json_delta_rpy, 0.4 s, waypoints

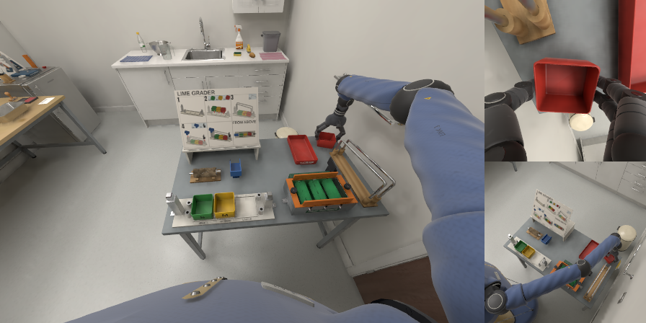R 1026 -471 52, 0 0 -100, 15 99 0, 97, tips 0 -60 177, 15 59 178, -15 59 178. Base. Head 6 48. Camera 138 2 743, 67 7 -74, 10 -99 0

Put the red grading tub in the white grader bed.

{"arm": {"position": {"x": -0.2, "y": -0.5, "z": 14.6}, "grip": 0.52, "thumb": {"thumb_x": 0.0, "thumb_y": 24.4, "thumb_z": -2.2}, "index": {"index_x": 0.0, "index_y": -19.5, "index_z": -0.9}, "middle": {"middle_x": 0.0, "middle_y": -19.5, "middle_z": -1.0}}, "head": {"pan": -0.1, "tilt": 0.0}}
